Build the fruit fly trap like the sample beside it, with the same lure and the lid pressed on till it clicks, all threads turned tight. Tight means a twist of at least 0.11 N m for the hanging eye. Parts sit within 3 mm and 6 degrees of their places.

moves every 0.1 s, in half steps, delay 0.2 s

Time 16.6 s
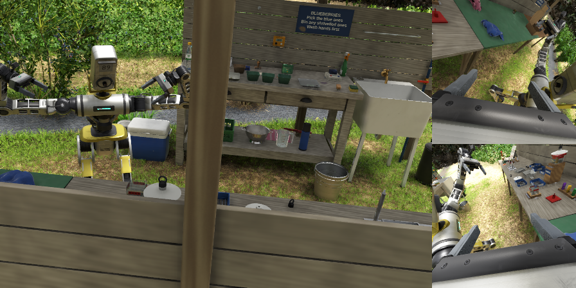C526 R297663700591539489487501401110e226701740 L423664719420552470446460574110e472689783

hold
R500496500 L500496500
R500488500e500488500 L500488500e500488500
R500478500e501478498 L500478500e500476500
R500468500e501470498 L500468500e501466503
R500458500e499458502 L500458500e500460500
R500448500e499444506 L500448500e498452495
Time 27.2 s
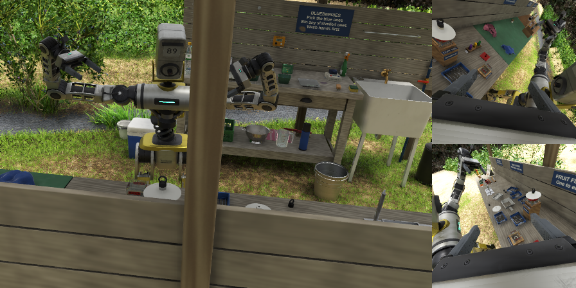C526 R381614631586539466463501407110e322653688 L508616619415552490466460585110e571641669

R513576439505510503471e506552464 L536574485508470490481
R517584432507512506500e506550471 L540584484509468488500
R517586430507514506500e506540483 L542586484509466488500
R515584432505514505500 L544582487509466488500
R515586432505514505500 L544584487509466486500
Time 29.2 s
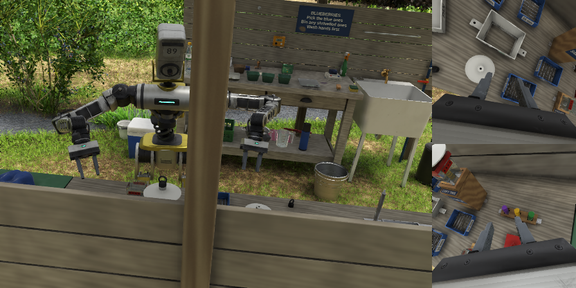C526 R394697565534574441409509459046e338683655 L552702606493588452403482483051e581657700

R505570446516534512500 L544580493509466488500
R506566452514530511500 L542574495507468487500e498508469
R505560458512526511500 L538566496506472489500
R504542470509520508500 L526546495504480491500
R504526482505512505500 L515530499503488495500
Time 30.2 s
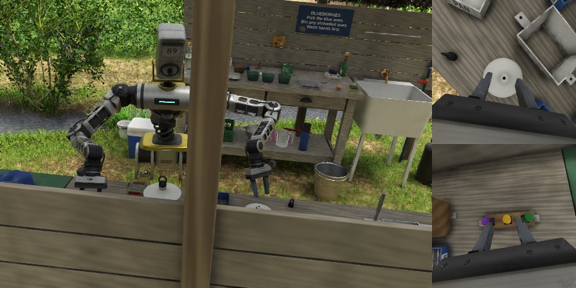C526 R396721547502586448400499496046e361688637 L567729604523591464416500447051e580662689

hold
R497512493
R497526485
R496540481
R496548479
R495548485
R497542493
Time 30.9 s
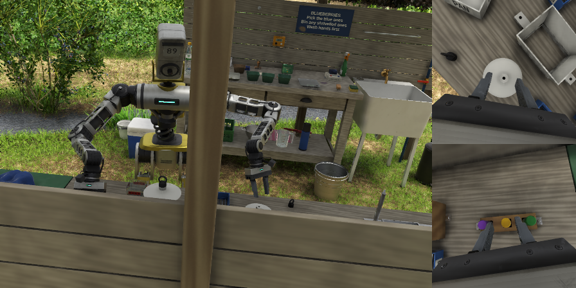C526 R395728544502586449400500496046e362689637 L567729603523591464415500447051e580662689

R498532500
R500524500
R500514500
hold
hold
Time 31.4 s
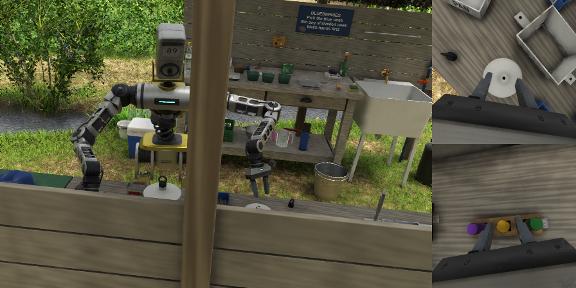C526 R395737543502586449400499496046e365692637 L567729603523591464415500447051e580662689

hold
hold
R500498500500500500464
hold
hold
hold
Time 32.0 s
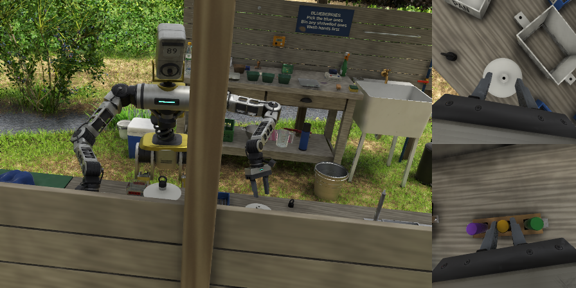C526 R395737543502586448400500495023e365692637 L567729603523591464415500447051e580662689

R500490500
R500470500
R502440500
R503412503
R515400517
R532410540
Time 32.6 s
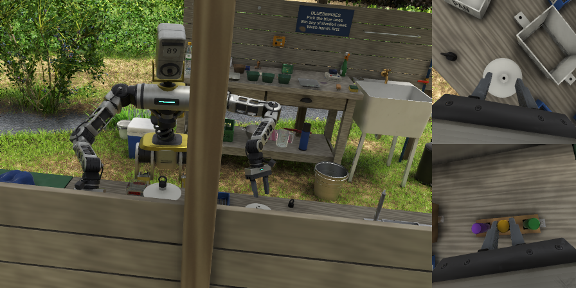C526 R395730543502586448400500495023e364690636 L567729603523591464415500447051e580662689

R551428560
R562448573500498500500
R566462582
R568470584502498498500
R572476585502498498500
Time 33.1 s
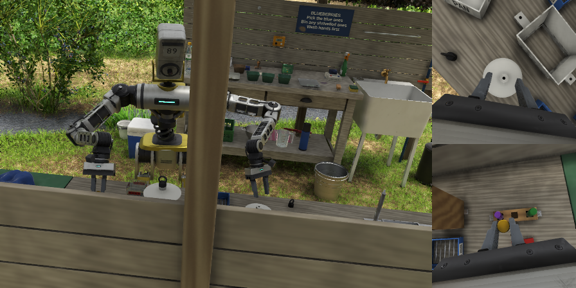C526 R405708554502585448400499495023e360685636 L567729603523591464415500447051e580662689

R574484585502498500500
R575492588e515490487
R575500588500498500500e510470482
R573508587e513464478
R573516587502496498500e524464474
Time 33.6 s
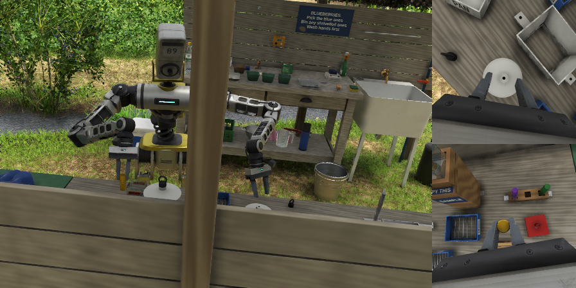C526 R424702577503585448400500494023e363685634 L567729603523591464415500447051e580662689

R572520585e534466473
R565520579e540470474
R552516562502498500500e538472477
R534512542e530468482
R520506523e515476489
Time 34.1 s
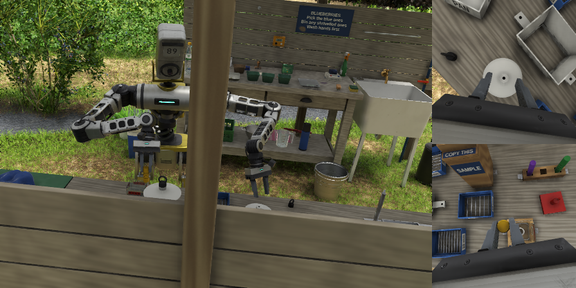C526 R443706600504585448400500492023e370676628 L567729603523591464415500447051e580662689

hold
hold
hold
R500500500
hold
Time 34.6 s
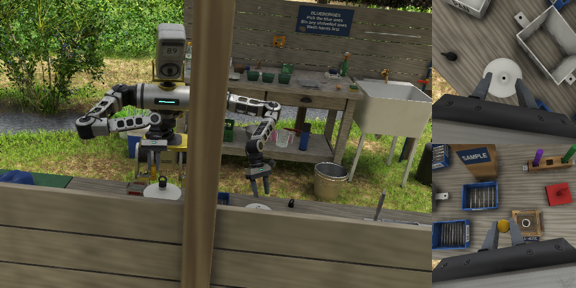C526 R448707606505586449400500491023e375671625 L567729603523591464415500447051e580662689

hold
R484504499
R464510498
R437518499
R423524498
R433536498
R455548499
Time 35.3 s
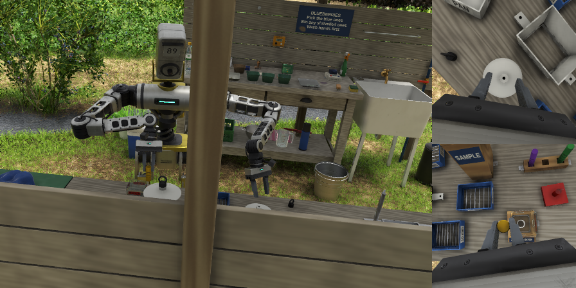C526 R440710606505586449400500491023e366672629 L567729603523591464415500447051e580662689

R480558500
R494564501
R500564500
R500560500e500522508
R500546500e501514504
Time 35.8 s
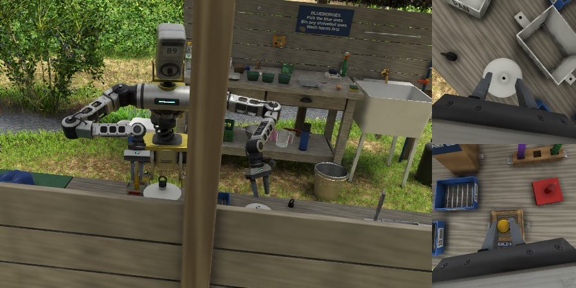C526 R430723606505586449400500491023e355678636 L567729603523591464415500447051e580662689

R500532500
R502524500
R500518500
R500510500
R500504500
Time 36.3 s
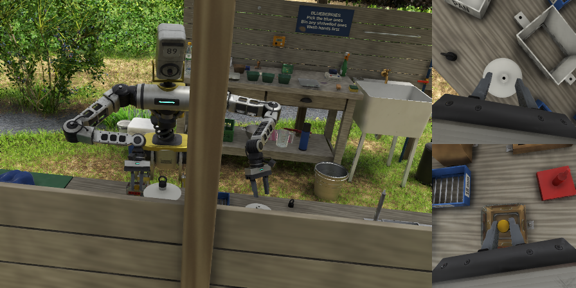C526 R430735605504586449400500491023e356683638 L567729603523591464415500447051e580662689

hold
hold
hold
R500500500500500500500
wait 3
R500500500500500500510
hold
hold
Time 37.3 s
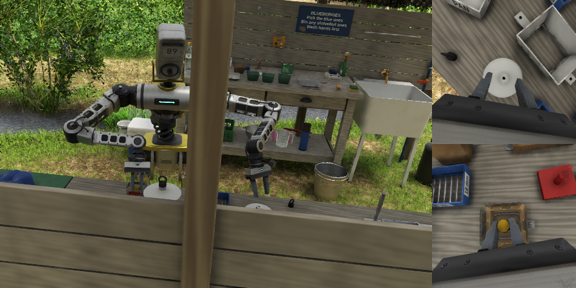C526 R430735605505586448400500491023e356683638 L567729603523591464415500447051e580662689

hold
R500494500
R500478500
R497456497500500500517
R487430493
R469420481502498500500
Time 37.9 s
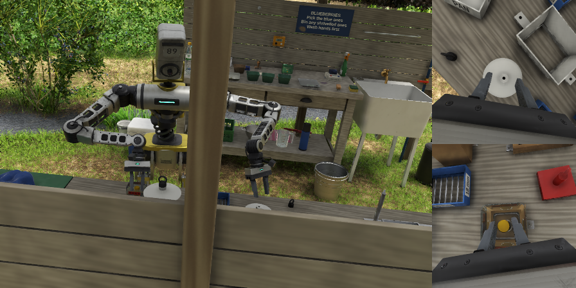C526 R430733605505586448400500491033e355682638 L567729603523591464415500447051e580662689

R444436466506494501500
R422464453508490502500
R413488447506490501500
R413510447506492501500
R417534449506492501500e460488545
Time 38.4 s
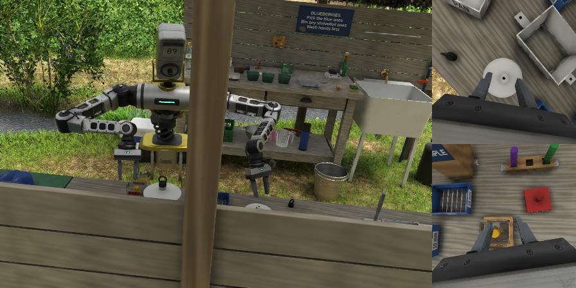C526 R419718599506587452401499487050e345672643 L567729603523591464415500447051e580662689

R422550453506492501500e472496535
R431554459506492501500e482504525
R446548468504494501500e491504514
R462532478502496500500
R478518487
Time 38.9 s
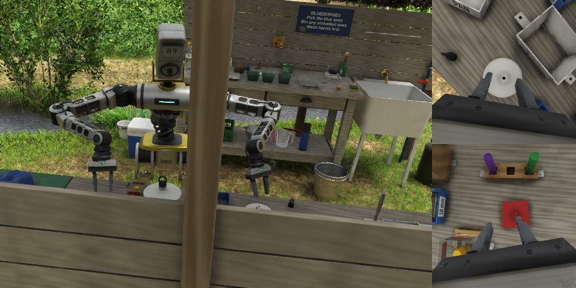C526 R397726586509590458402500479050e336670653 L567729603523591464415500447051e580662689

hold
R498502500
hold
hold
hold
